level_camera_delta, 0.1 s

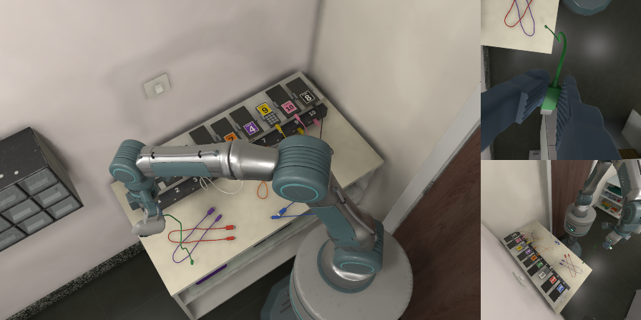R -249 1095 424, 6 99 -16, 42 -17 -89, 14. Base. Camera 2403, -3 88 48, 100 3 0

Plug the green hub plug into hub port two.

R479503485500499501494 B500500500
